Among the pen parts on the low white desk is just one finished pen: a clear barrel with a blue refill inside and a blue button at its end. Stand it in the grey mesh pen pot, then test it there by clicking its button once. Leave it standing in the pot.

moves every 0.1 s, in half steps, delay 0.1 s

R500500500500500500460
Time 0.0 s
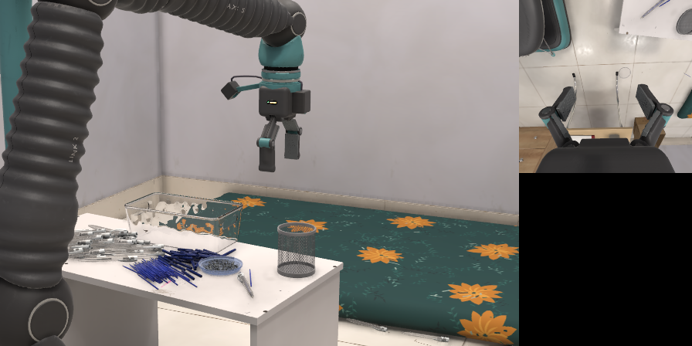C513 R508573587500600500539500592096e443500517

R497504508500492500460
R495510520500480500460
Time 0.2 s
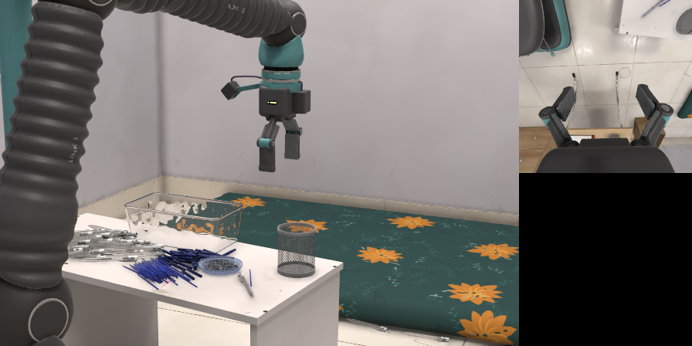C513 R508573587500600500537500593096e443500517

R491520534500464500500
R487528548500450500500
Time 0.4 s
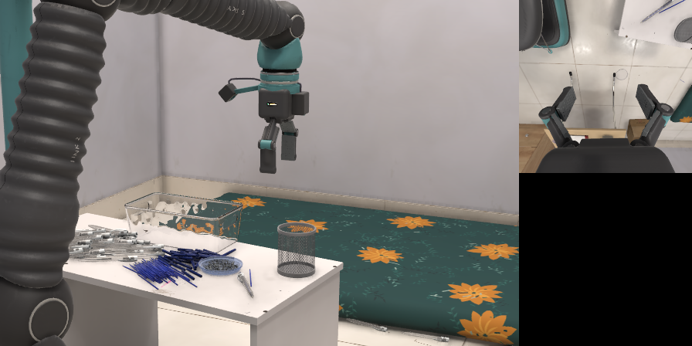C513 R507575591500600500525500597096e444501520

R485534554500444500500
R485536554502442501500
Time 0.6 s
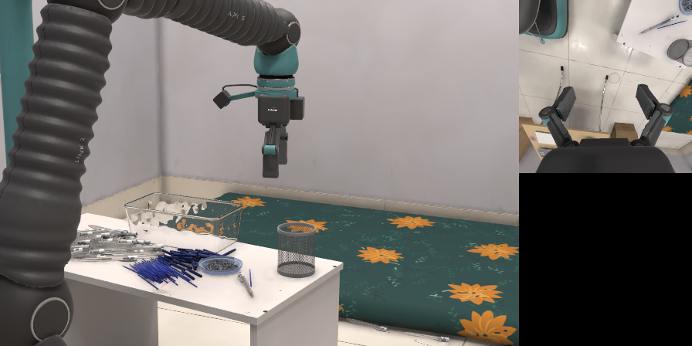C513 R506579597500600499504501600096e446502524

R485538554502440501500
R486540553500440500460
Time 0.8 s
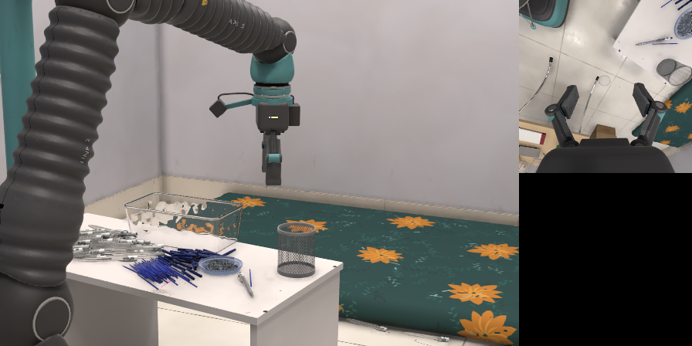C513 R504583603500600500481500598071e448504528

R486542550500442500460
R487544548502442501472
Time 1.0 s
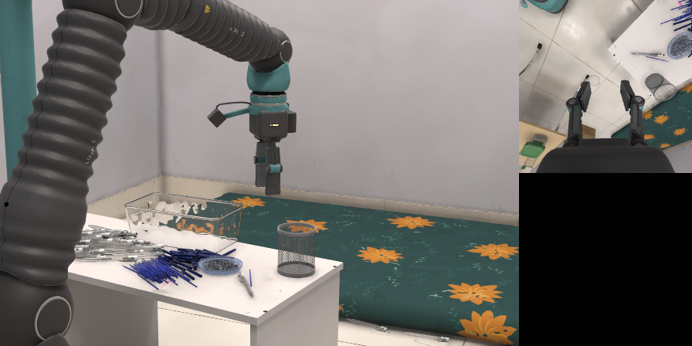C513 R502588608500600499460501592032e449505532

R488544546502442501500
R489546545503440499500
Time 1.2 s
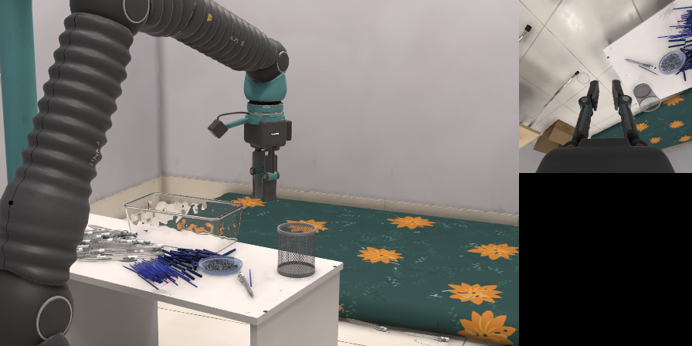C513 R501592612500600499445500584023e450506534

R488548542501440498500
R489550540500442500500
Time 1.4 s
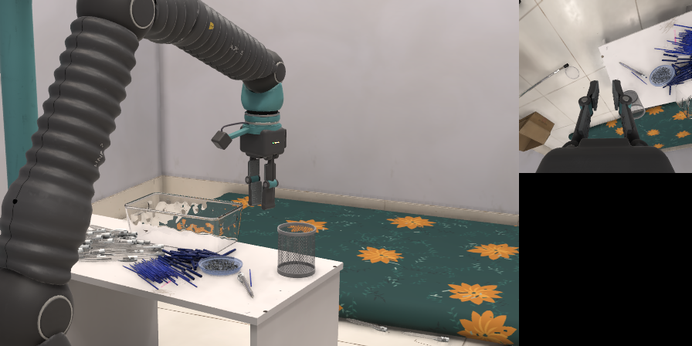C513 R500598618500600500424500565022e451509540

R490552539500442500500
R491552537502440501500
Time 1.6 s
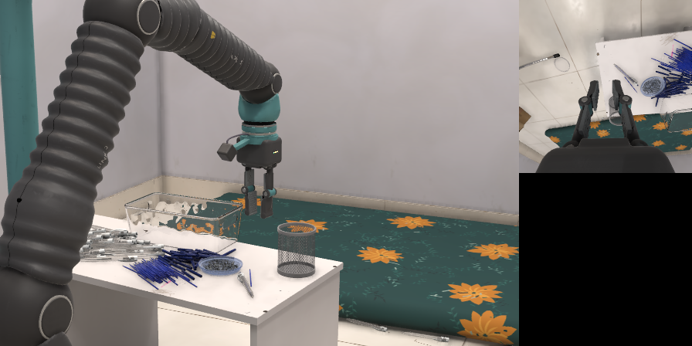C513 R499604622500600499412500547022e453512545

R491554534502440501500
R491556530500442500500
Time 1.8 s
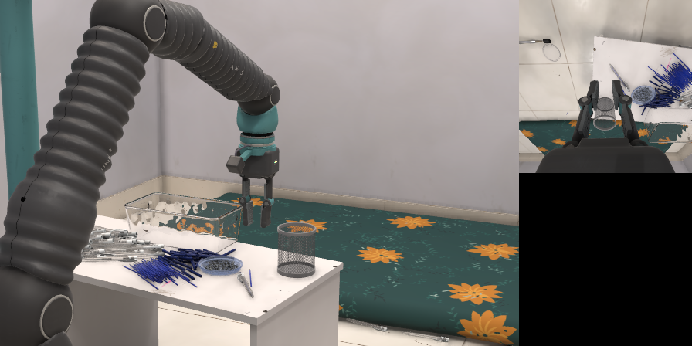C513 R498610626500600500403500526022e454514549

R493558526501442498500
R492558524503440499500
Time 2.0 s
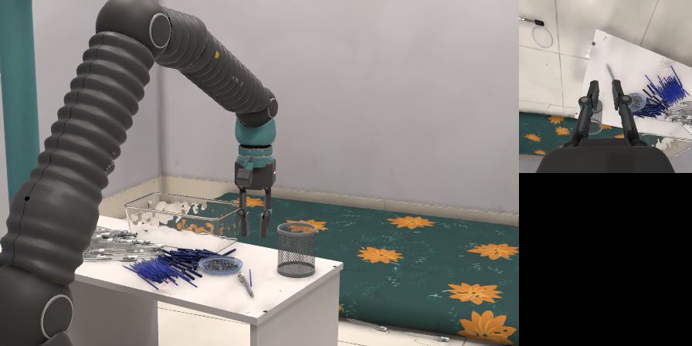C513 R497616629500600500400500504022e455517553

R494568522502452501500
R495584520500472500500
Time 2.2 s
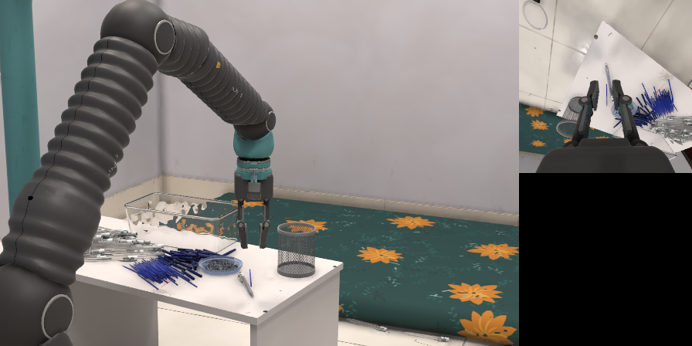C513 R496623632500600500401500485022e456520556

R495586516500488500500
R496572510500496500500
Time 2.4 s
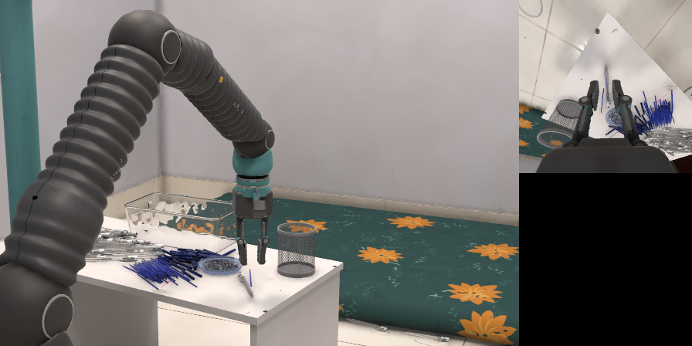C513 R496631633500600500402500480022e457522559

R500548504
R499528502
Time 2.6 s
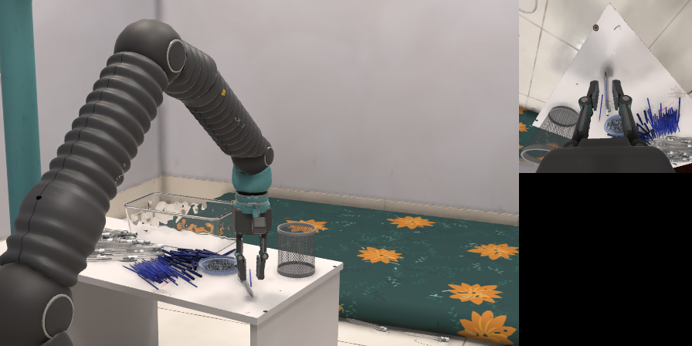C513 R495639634500600499402500479022e459527563

R500512500
hold
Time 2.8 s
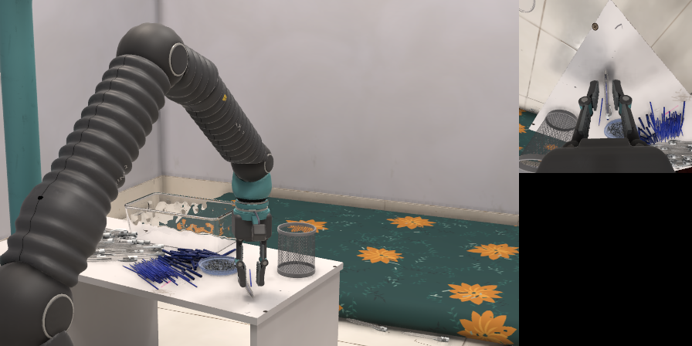C513 R495641634500600499402500479022e459527564

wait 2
R500500500
hold
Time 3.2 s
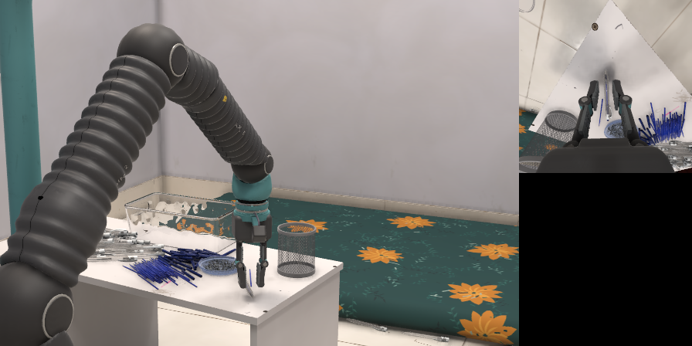C513 R495641634500600500402500479022e459527564

R500504500
R501508498500498500500
R499512497
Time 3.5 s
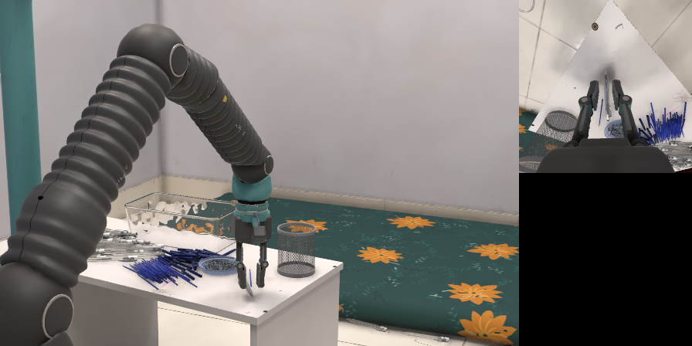C513 R495641634500600500402500479022e459527564

R498512499
R500510500
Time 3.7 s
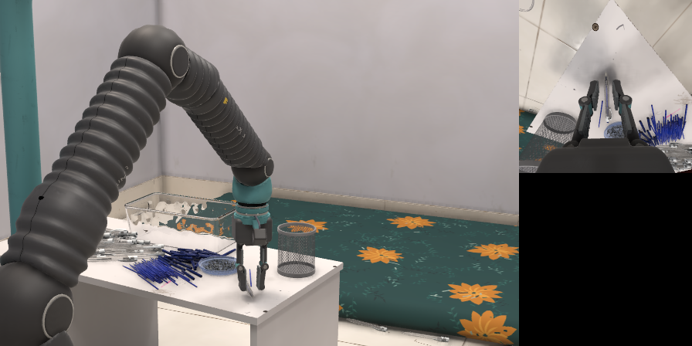C513 R495643634500600500402500478022e460528565

R500510500
R500510500
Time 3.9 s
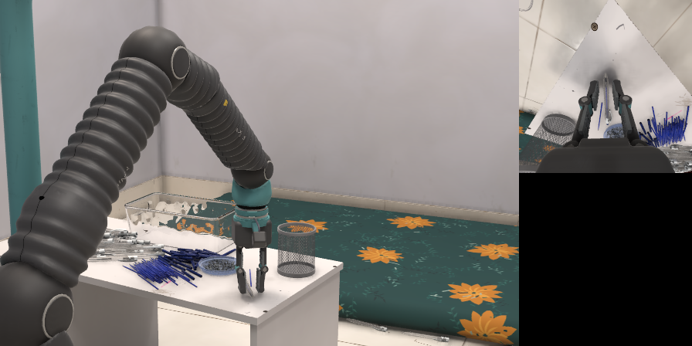C513 R495644634500600500402500478022e460529565

R498512499
R501512498
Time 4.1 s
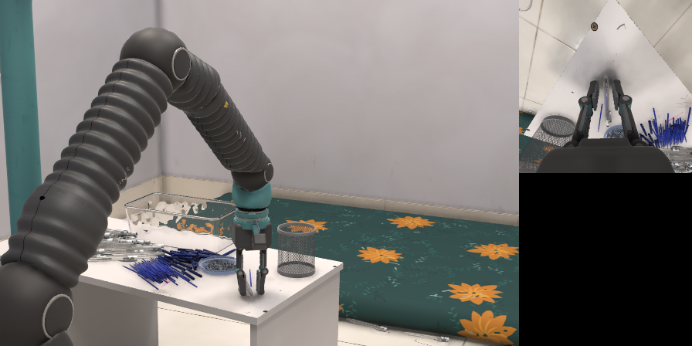C513 R495645634500600500402500478022e460529566

R500510500
R500500500
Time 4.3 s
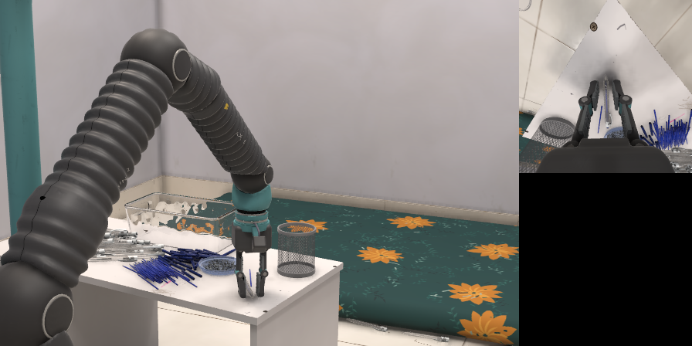C513 R495646634500600500402500478023e460529566

hold
hold
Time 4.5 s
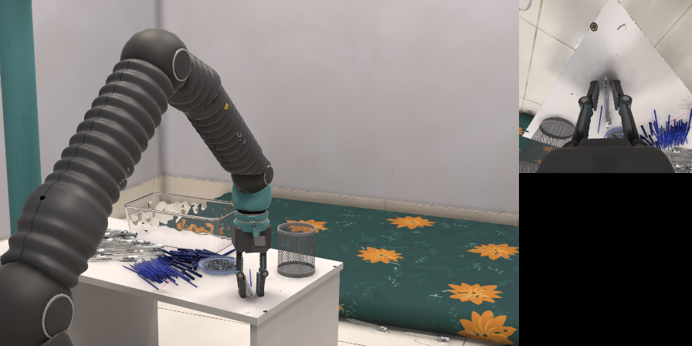C513 R495646634500600500402500478022e460529566

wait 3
R500500500500500500478
hold
hold
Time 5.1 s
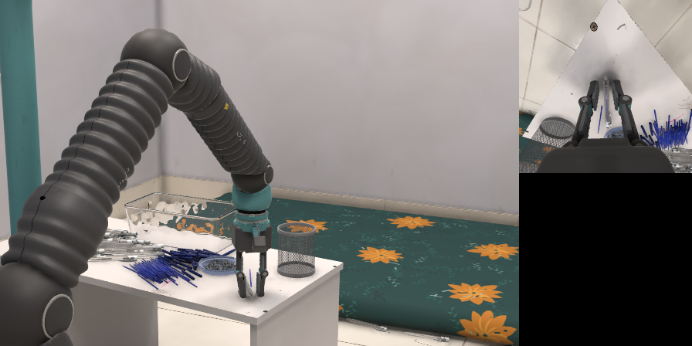C513 R495646634500600500402500478022e460529566

hold
hold
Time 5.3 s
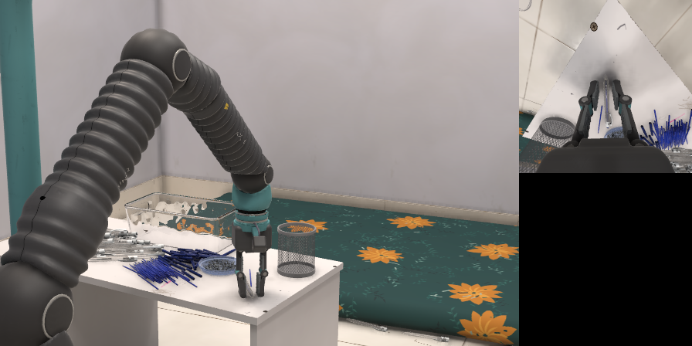C513 R495646634500600500402500479012e460529566

hold
hold
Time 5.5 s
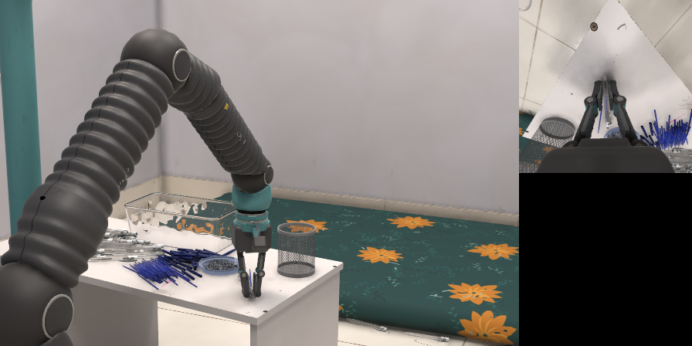C513 R495646634500600500402500478008e460529566

hold
R506480501497496498500
R512460503489490495500
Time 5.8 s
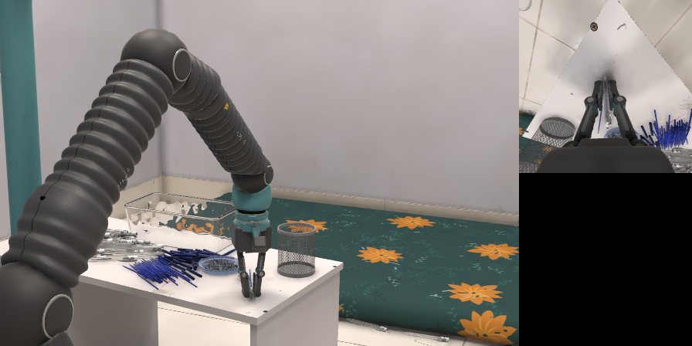C513 R496645634500600499402500478008e460529566

R523438509478480494500
R533428518469472490500
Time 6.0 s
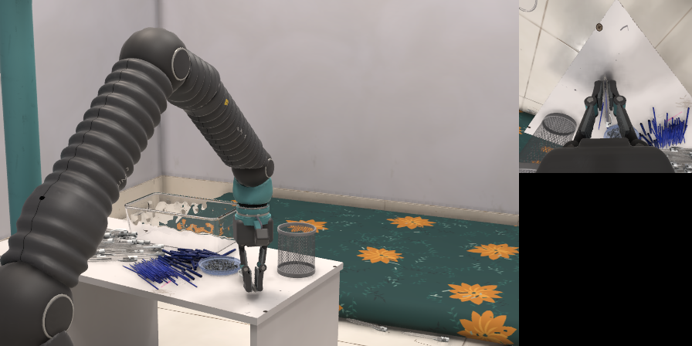C513 R497640635502600494404500473008e460529566

R539422524463470487500
R540422527463470484500
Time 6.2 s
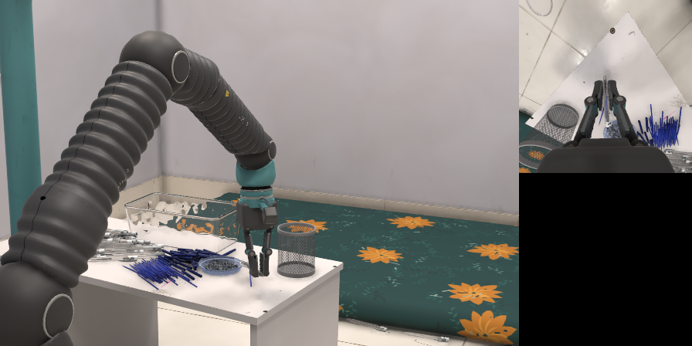C513 R501632637507598482407500462008e459533570

R540424530465470481500
R540426534468468480500
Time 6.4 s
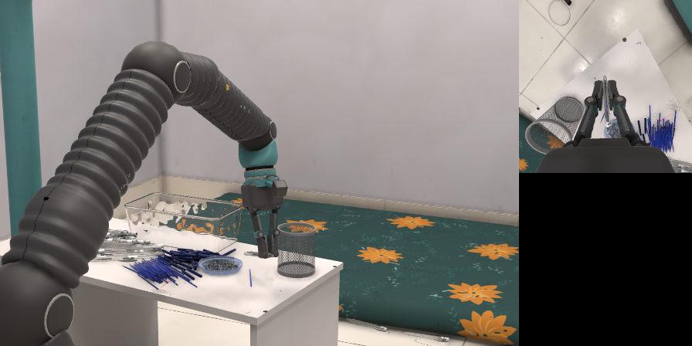C513 R505623640516594471412500452008e459538575

R540432539469468478500
R539434540468468476500
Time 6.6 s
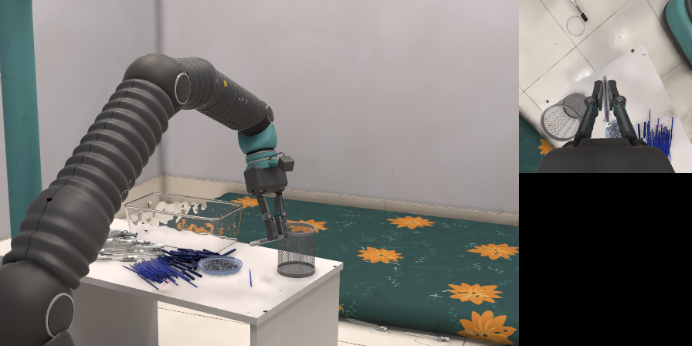C513 R509617643523591465417500445008e459541577

R536438541469468474500
R533442542471470470500
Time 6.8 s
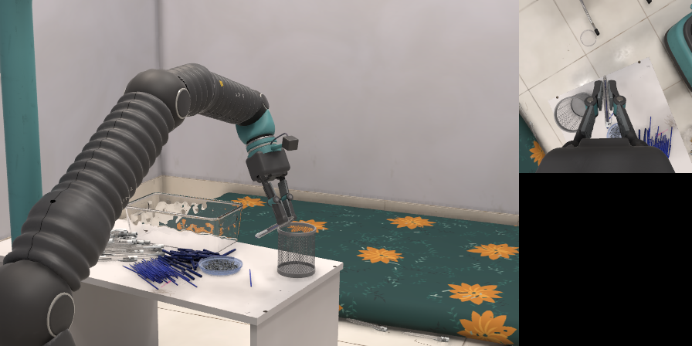C513 R514608648538582457426500433008e457552585

R530450542474470470500
R526454542475468468500
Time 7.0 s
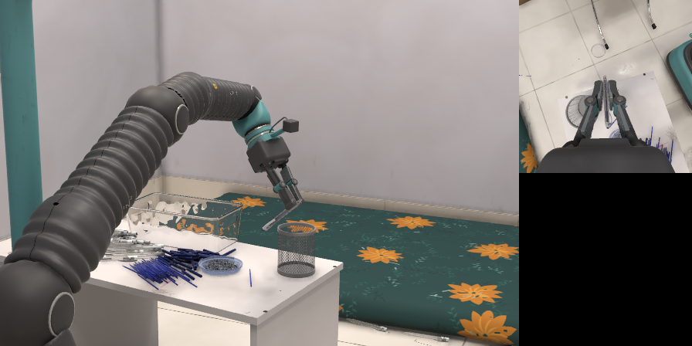C513 R517602653551572454433500426008e456559589

R521458541476468466500
R517464541478468467500
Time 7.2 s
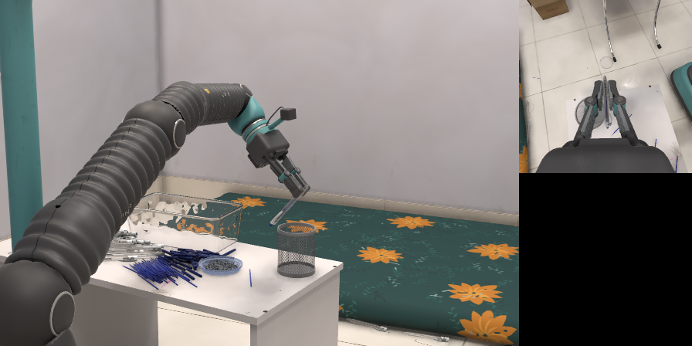C513 R520597657564562455442500418008e453563592

R516474538481468467500
R511480535483468466500
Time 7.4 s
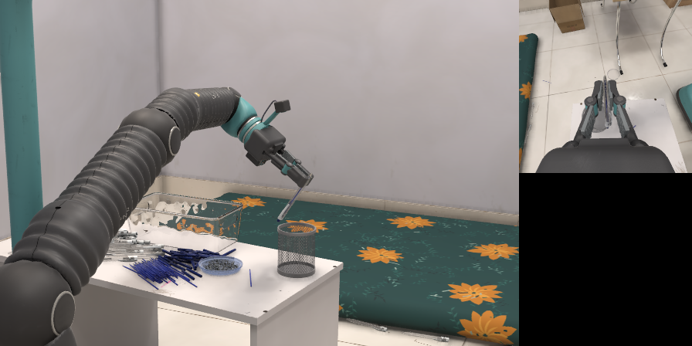C513 R522594661576550458452500412008e451563593

R506486528487472468500
R505492519491478476500
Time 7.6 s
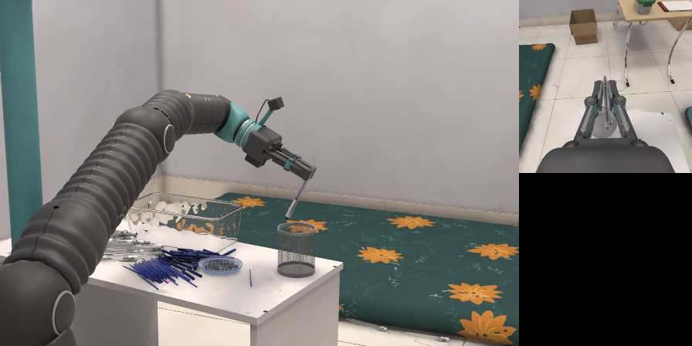C513 R523592665586538465462500408008e449561592

R504498512495486485500
R507500507
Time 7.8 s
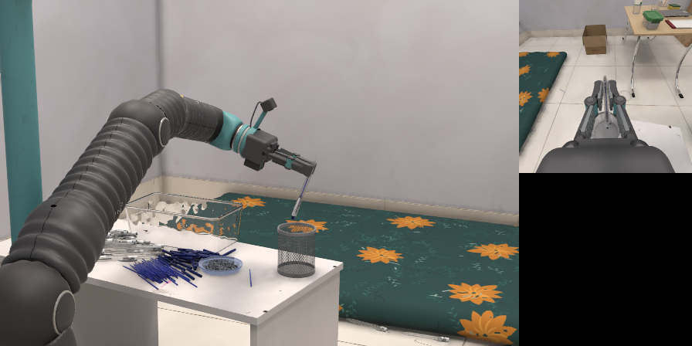C513 R523592667591530470469500405008e448559591

hold
hold
